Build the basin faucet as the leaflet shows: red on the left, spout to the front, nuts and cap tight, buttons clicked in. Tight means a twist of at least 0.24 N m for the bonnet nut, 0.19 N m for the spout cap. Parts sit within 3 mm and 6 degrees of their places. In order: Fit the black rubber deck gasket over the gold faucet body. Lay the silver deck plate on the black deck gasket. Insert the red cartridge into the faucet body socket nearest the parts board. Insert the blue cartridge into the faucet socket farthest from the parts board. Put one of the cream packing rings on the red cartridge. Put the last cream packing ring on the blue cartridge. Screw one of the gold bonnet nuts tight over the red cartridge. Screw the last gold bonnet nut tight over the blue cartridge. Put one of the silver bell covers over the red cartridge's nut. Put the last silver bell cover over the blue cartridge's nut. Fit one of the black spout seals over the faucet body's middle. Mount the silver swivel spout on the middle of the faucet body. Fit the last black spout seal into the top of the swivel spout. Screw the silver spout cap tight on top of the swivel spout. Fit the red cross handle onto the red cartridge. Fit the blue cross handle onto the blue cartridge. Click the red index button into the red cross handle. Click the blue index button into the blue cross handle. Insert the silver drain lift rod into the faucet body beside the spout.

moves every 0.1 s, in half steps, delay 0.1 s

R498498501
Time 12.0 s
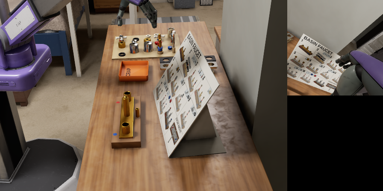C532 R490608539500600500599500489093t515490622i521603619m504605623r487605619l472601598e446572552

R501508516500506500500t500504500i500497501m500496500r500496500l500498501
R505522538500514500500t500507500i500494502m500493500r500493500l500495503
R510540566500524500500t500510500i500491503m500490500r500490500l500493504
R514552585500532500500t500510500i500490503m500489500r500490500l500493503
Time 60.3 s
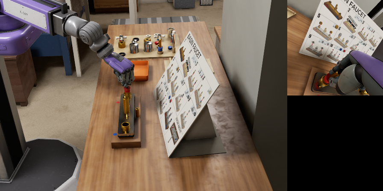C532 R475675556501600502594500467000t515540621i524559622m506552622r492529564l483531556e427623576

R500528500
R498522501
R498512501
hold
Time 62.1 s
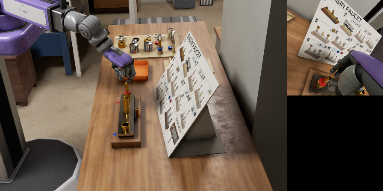C532 R475670556501600502594500466017t515532622i524564623m506563623r492529571l482531564e427618576

R503492510t500497500i500502500m500503500r500501503
R510482528500498500500i500502500r500501503l501501502
R522480556r500501503l501501502
R535488586498498501500
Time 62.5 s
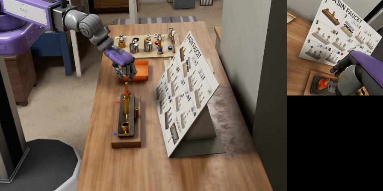C532 R476668558501600502594500467021t515530622i524565623m506565623r492531576l482532569e428617578

R542498603
R546502610500498500500
R546502610
R544502610502498499500
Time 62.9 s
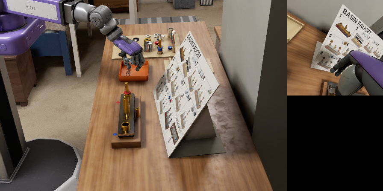C532 R484667577500600501595500468022t515529622i524566623m506566623r492531578l482532571e434616593

R542502611500496500500
R539502609
R539502609
R537502610501498498500
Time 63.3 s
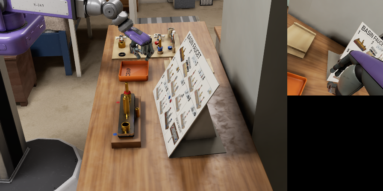C532 R493668600500600500595500469022t515529622i524566623m506566623r492531578l482532571e441616611

R534502611
R530502614502496499500
R528500615
R528500615
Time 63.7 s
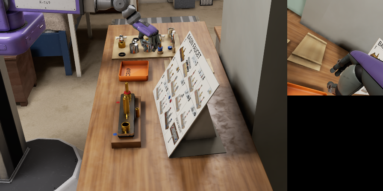C532 R500669622500600500596500471022t515529622i524566623m506566623r492531578l482532571e447617629

R526502613500498500500
R524502614
R522502614502496499500
R521502617
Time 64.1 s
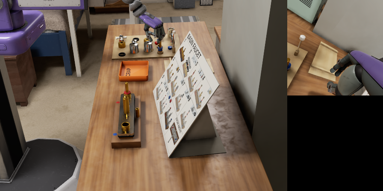C532 R506669646500600499596500472022t515529622i524566623m506566623r492531578l482532571e453618648

R520508609
R519518596500498500500
R512530571
R505538540
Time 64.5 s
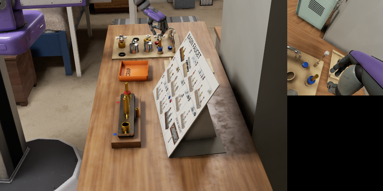C532 R510671668500600499596500473022t515529622i524566623m506566623r492531578l482532571e458619666

R501532512
R500516500
hold
hold
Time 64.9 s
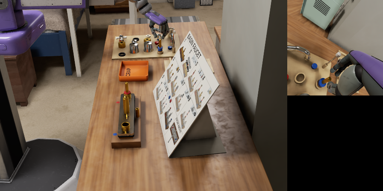C532 R511678673500600499596500474022t515529622i524566623m506566623r492531578l482532571e460625670

hold
hold
R497498497
R496496495
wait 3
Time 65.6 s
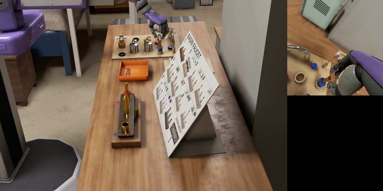C532 R511677673500600500596500474022t515529622i524566623m506566623r492531578l482532571e459624670

R499514498
R499530498
R499540498
R498538499
R498534499
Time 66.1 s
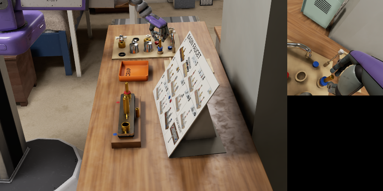C532 R511682673500600500596500474022t515529622i524566623m506566623r492531578l482532571e460629670

R498526499
R499516498
hold
hold
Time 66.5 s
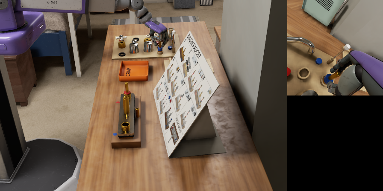C532 R511688673500600500596500474022t515529622i524566623m506566623r492531578l482532571e460634670

hold
Rt500503500i500496499m500497500
R498498499500502500500t500505500i500495499m500496500
Rm500496500
R499498498502500499500t500504500m500496500
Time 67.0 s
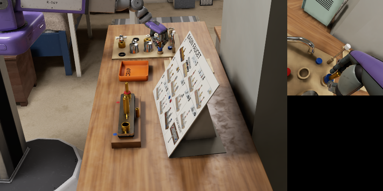C532 R511688673500600500596500473015t515532622i524562622m506563623r492531578l482532571e460634670

R499498498502498499500t500504500m500496500
Rm500496500
Rt500504500m500496500
Rt500504500m500496500
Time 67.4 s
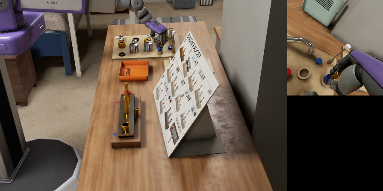C532 R511688673500600500596500474008t515536622i524561622m506558623r492531578l482532571e460634670

Rt500499500m500499500
Rm500501500
Rt500504499i500502501m500498499r500500499
Rt501508497i499501500m500496498r500499496l501499497
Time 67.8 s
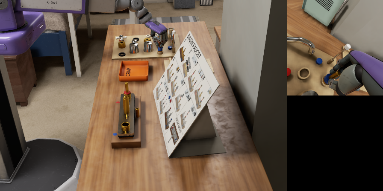C532 R511688673500600500596500474008t515536622i524561622m506557623r492531578l482532571e460634670

Rl501499496
Rr500499496l502499496
Rt500505498i500497499m500498499r500499496l502499496
Rt500506498i500495499m500497499r500499496l502500496
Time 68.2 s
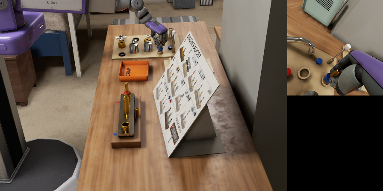C532 R511689673500600500596500474003t516541620i523564622m506554622r492530574l483531566e460634670

Rt500507498r500499496l501499496
R497494497r500499496l501499496
R497480497i499495499m500499500r500499496
R499466498r500499496l500500498
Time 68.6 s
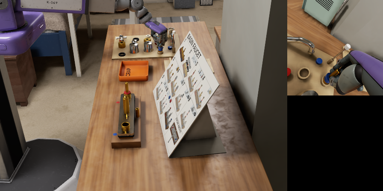C532 R511688673500600500596500474001t515542621i524563623m506553621r492529570l484530561e460634670

R499462498r500499496
R498468499i499494499r500500496l500501499
R498480499
Rt501509496i498493498m500498499r499500497l501501499
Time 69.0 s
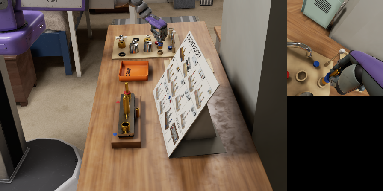C532 R511682673500600500596500474001t515542621i524563623m506553621r492528566l483530558e459629670

R499496498t501510496i498492498m499497499r499500497
Rt502511495
hold
R497486490i499491498
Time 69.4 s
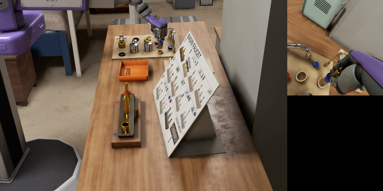C532 R511681673500600500596500474000t515543620i523563623m505551621r492528565l483531557e460628670

R495464474499502498500t502510496m500497498
R493452446499504498500
R488458414499506498500
R487474389500508500500
